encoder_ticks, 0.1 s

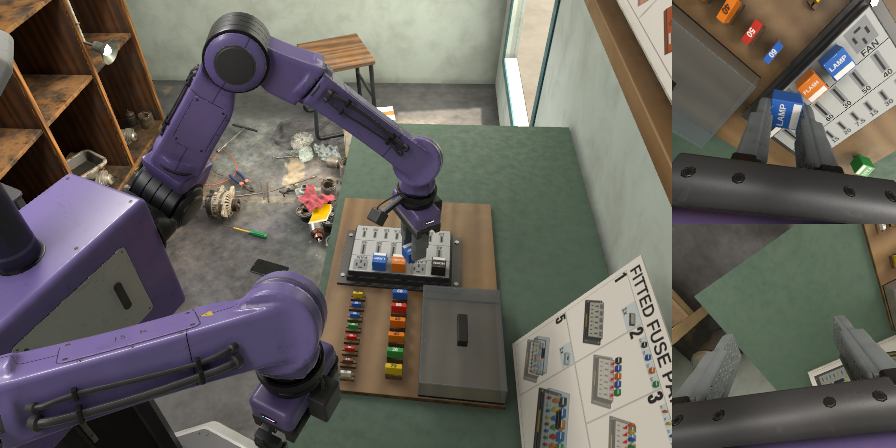R joints 140 6 55 78 115 98 -158, 489 2 293, 0 0 -100, 0 100 0, 94. L joints 156 17 -26 104 9 -54 39, 438 466 132, 0 -1 -100, -79 61 0, 27. Torso joints 748. Base. Camera 701 -223 905, -39 61 -69, 88 47 -7
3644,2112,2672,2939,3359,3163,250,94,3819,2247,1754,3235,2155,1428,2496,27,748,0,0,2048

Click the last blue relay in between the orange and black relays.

3644,2111,2672,2938,3359,3163,250,94,3804,2299,1768,3203,2096,1431,2380,0,748,0,0,2048
